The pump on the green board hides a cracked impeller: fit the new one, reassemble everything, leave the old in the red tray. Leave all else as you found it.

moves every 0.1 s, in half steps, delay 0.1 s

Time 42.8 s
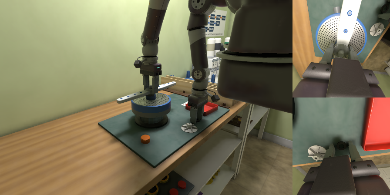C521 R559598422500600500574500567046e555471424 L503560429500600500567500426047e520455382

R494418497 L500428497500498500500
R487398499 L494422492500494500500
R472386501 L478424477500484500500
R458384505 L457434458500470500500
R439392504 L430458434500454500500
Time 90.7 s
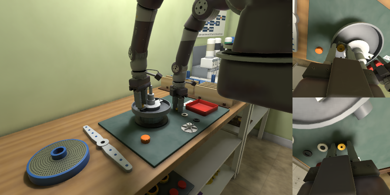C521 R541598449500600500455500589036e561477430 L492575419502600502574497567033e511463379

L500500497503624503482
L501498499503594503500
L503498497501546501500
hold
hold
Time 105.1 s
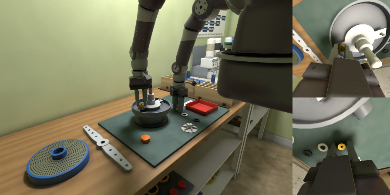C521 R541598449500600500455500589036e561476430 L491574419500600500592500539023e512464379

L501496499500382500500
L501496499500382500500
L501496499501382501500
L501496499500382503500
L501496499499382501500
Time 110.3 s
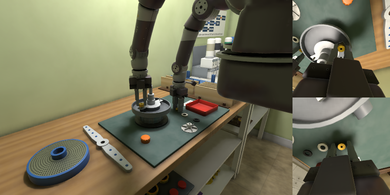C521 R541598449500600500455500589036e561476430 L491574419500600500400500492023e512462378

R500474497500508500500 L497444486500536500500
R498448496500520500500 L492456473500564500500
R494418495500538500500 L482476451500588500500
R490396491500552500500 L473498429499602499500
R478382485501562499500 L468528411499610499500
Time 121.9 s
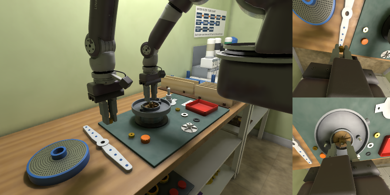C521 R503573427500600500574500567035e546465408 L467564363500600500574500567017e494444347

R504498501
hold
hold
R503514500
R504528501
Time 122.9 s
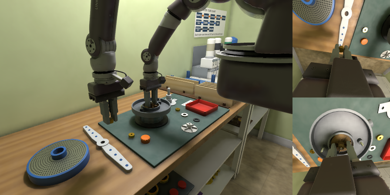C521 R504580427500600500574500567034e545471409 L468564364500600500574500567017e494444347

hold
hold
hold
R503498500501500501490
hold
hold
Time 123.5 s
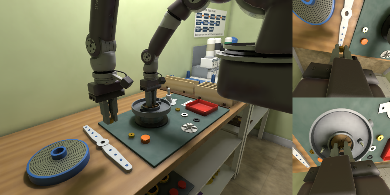C521 R504580427500600500574500567019e545470409 L468564363500600500574500567017e494444347

R503476500
R503454500
R503438500
R506438500
R517448505
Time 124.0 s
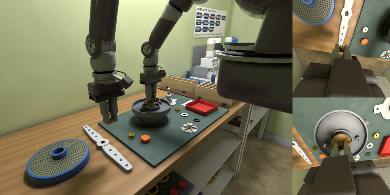C521 R504570427499600500574500567019e547461408 L468564363500600500574500567017e494444347

R536464511
R566482522
R592494533499500499500
R612498537 L503496500500500500500
R622502541
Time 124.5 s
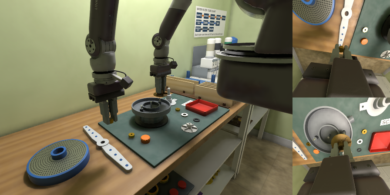C521 R521565434499600500574501567019e556451413 L468564363500600500574500567017e494444347

R627504542 L503498500
R627508542
R624514542
R624520542
R624530542
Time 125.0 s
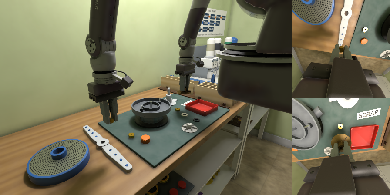C521 R553568445499600500574501567019e572447425 L468564364500600500574500567017e494444347

R619542538
R602558534
R582568526
R550564516
R524550506
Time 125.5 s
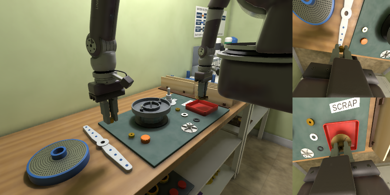C521 R576582452500600499574501567019e584458437 L468564364500600500574500567017e494444347

R507526501
R503508500
hold
hold
hold
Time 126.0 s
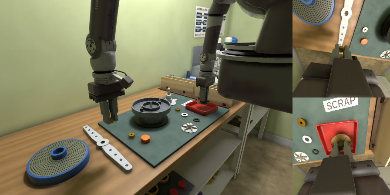C521 R577586453500600500574500567019e584461438 L468564364500600500574500567017e494444347

hold
R500498497
hold
R500498497
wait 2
R501526499
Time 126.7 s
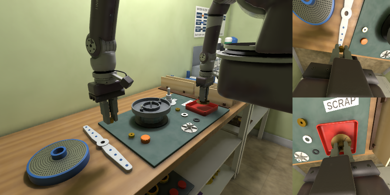C521 R576586453500600500574500567019e584461438 L468564364500600500574500567017e494444347

R501548499
R501550499
R500534500501500501516
R501518499
hold
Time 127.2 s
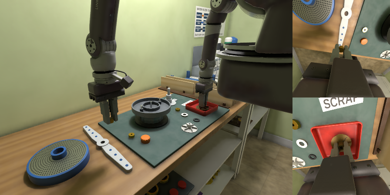C521 R576596453500600500574500567034e583470440 L468564364500600500574500567017e494444347

hold
hold
hold
R501474499
R500448497
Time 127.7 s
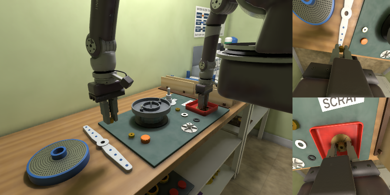C521 R576594453500600500574500567035e583469440 L468564364500600500574500567017e494444347

R494428489
R486424474
R466436445
R447458416
R433480393
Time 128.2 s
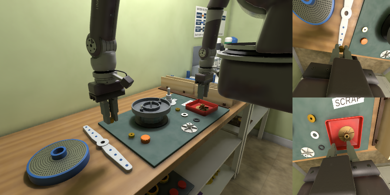C521 R570579443500600501574500567035e578453430 L468564364500600500574500567017e494444347

R427494382e434494412 Le499500501
R424504376
R425514377
R432530387
R442546404
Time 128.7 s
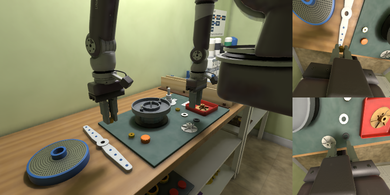C521 R552581413500600500574500567035e559455409 L468564363500600500574500567017e494444347

R460552437
R477548468
R491528489
Re549520479
Re549508482
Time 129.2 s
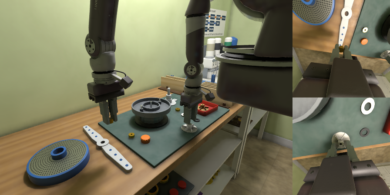C521 R546591404500600501574499567035e552464402 L468564364500600500574500567017e494444347

R500498500e546508485
Re508502500 Le497502503
hold
R500502500
R501512499
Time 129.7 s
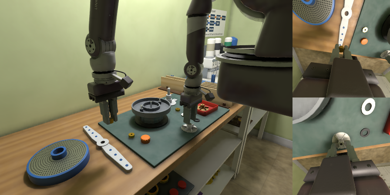C521 R546591404500600500574500567035e553464402 L468564363500600500574500567017e494444347

R503524497e507528498 Le499500501
R504528498e511532497 Le497500503
R503524500
R503514500500500500500
R501506499500500500477
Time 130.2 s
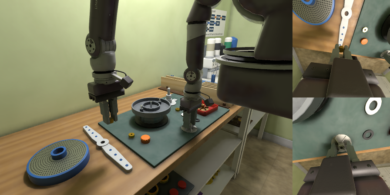C521 R546597404500600500574500567035e553470401 L468564364500600500574500567017e493444347

hold
R503500500
hold
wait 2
R501472501500500500490
R499442501
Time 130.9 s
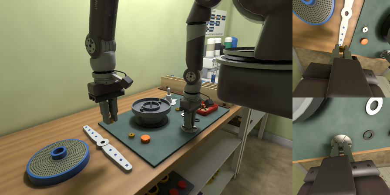C521 R546597404500600500574500567019e553469401 L468564363500600500574500567017e493444347

R483416509e489418509 Le501500499
R471402517
R446402532
R420416549
R395434561
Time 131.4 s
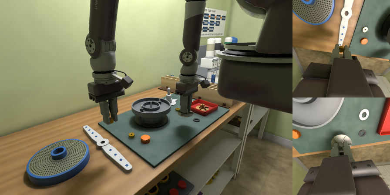C521 R537575409500600500574500567019e553449403 L468564363500600500574500567017e493444347

R386456566
R387478565
R392492562
R419506548
R449518529
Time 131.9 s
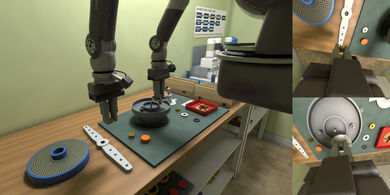C521 R508568425501600499574500567019e548458408 L468564364500600500574500567017e494444347

R478518512
R494508503
hold
hold
hold
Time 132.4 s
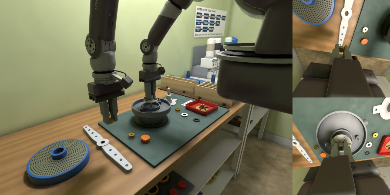C521 R503570428500600500574500567019e546462408 L468564363500600500574500567017e494444347

hold
hold
R503500500
R506502500
R506506500
R503510500
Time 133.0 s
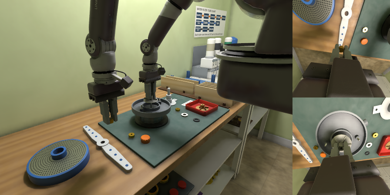C521 R503571428500600500574500567019e546462409 L468564363500600500574500567017e494444347

R503510500
R503510500
R503510500
R503510500
R503510500
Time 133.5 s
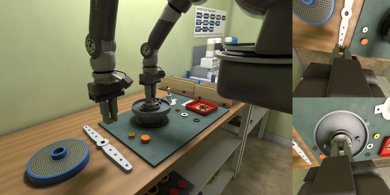C521 R503574428500600500574500567019e546465409 L468564364500600500574500567017e494444347

R503510500
R503510500
R503510500
R503510500
R501510499
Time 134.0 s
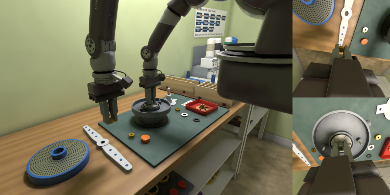C521 R503578428500600500574500567019e545468409 L468564363500600500574500567017e494444347

R501510499
R503510500
R503508500
R503506500
hold
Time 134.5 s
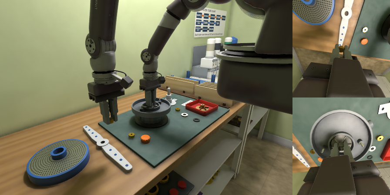C521 R503580428500600500574500567019e545470409 L468564363500600500574500567017e494444347

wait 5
R506498500
hold
hold
hold
R503498500500500500517
hold
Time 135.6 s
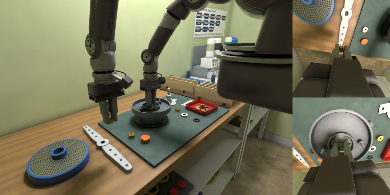C521 R503581428500600500574500567019e545470409 L468564364500600500574500567017e494444347

hold
hold
R503488500 L503490500
R503468500 L504474501
R503448500 L511464515
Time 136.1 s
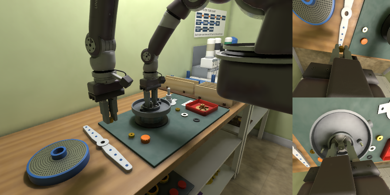C521 R503578428500600500574500567036e545468409 L468562364500600500574500567017e494442347

R506436503 L524470539
R514434518500500500515 L539482568
R528440544 L551492592
R541452570 L560498609
R554466592 L563502617
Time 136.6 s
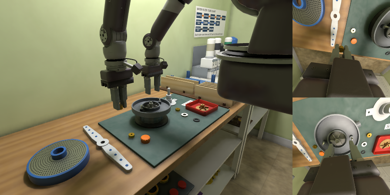C521 R508563436499600500574501567051e551456413 L477558382499600499574501567017e503441357

R563480603 L566504617
R564490607 L565506616
R564500607 L563512615
R564508607 L562518613
R561522602 L560528609
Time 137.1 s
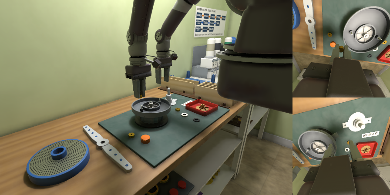C521 R523561463499600499574501567051e561457428 L494560412500600499574501567016e514449373

R554538587 L556538599
R541546565 L543546577
R523546537 L526546546
R508534512 L511538518
R501516499
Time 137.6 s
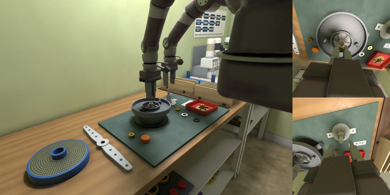C521 R532572478500600499574501567051e566469437 L503571429500600499574500567016e520464383

L500504497
hold
hold
hold
hold
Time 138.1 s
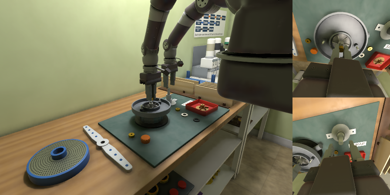C521 R532572478500600500574501567051e566469437 L503572429500600500574500567016e520465384

R497498497 L498498496
hold
L498498496
R501498496
hold
hold
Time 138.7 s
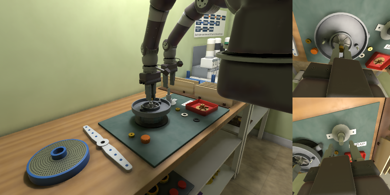C521 R532572478500600500574501567051e565469437 L503572429500600500574500567016e519465383

L501500496
L501502496
L501506496
L501508499
L501510499
L500510497
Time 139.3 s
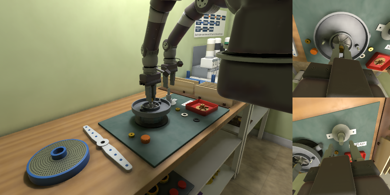C521 R532572478500600500574501567051e565469437 L503573429500600500574500567016e519466384

L500510497
L500506497
hold
hold
L501508496
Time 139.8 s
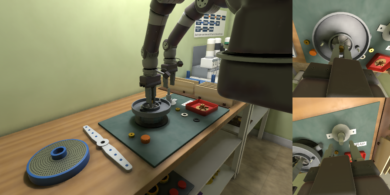C521 R532572478500600500574501567051e565469437 L503575429500600500574500567016e519467384

L501514496
L501518496
L501520496
hold
hold
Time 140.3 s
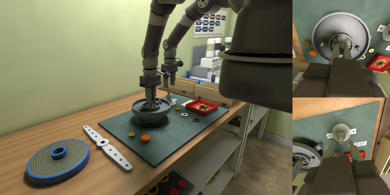C521 R532572478500600500574500567051e565470437 L503575429500600501574500567016e519468384

L501526496
L501530496
hold
hold
hold
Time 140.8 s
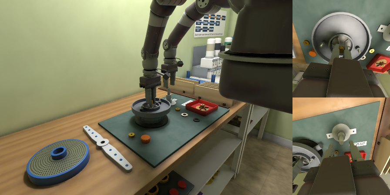C521 R532572478500600500574500567051e565470437 L503576429500600500574500567017e519469384

L501508496
L501496496
L501494496
hold
hold
hold
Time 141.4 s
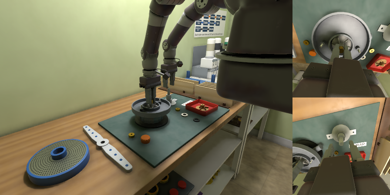C521 R532572478500600500574501567051e565469437 L503576429500600500574500567016e519468384

hold
R500520497
R501544496501500499500
R501566496
R500572497
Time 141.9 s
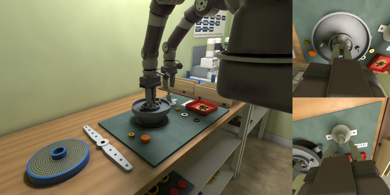C521 R532579478500600500574500567051e565476438 L503576429500600500574500567016e519468384

R501566496
R503548497
R503526497
R501508496501500501473 L501494496500500500516
hold
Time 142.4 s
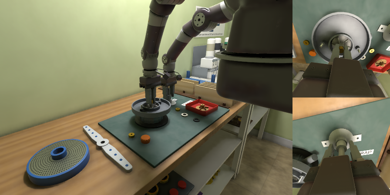C521 R532592478501600500574500567051e564487438 L503576429500600500574500567019e519467384

hold
R501498499
R500498500
hold
R500498497500500500490
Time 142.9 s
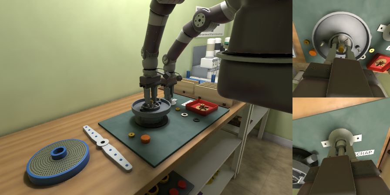C521 R532592478500600500574500567031e564487438 L503576429500600500574500567032e519468384

hold
hold
R501472496 L501480499
R500444494 L498462496500498500504
R494410486 L492458482500490500500
R486392471 L483468463500480500500
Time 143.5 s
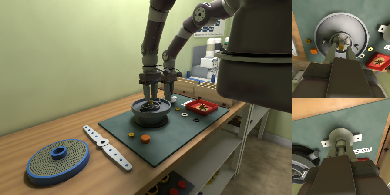C521 R531582477500600500574500567031e564477438 L502570428500600500573500569036e519462383

R471394446 L465482438500468500500
R458414421 L452494416500458500500
R444444401 L443508399500452500500
R437470388 L441520395500450500500
R434488380 L444540401499450501500
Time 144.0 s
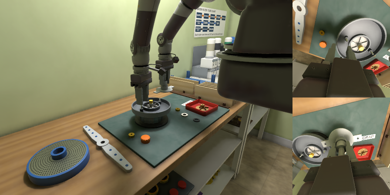C521 R520564457500600501574499567031e558458425 L490570407501600501543499590036e510455373

R435496378 L451558412499450501500
R438498387 L463576434499450501500
R444498395 L477584454500452500500
R458498418499498501500 L489570476499462501500
R470498443 L497550489500474503500
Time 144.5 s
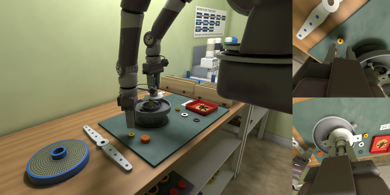C521 R505563431501600501574499567031e549456409 L481588392501600500502500600036e499468369

R487498469 L501526499500486503500
hold
hold
L503498500
R501498499
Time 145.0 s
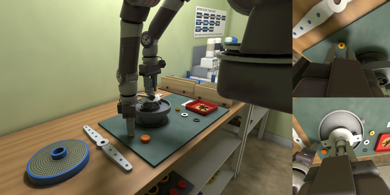C521 R504563427500600500574500568031e548456407 L481592392500600500496500600036e499471370

hold
R501498499
L503498500
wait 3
R503500500
hold
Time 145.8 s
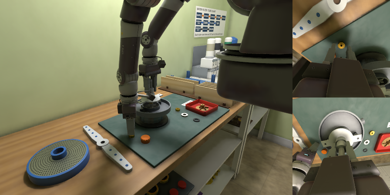C521 R503563427500600500574500568031e548457407 L481592392500600500496500600036e499471370

R503504500
R503506500
R503510500
R503510500
R503510497
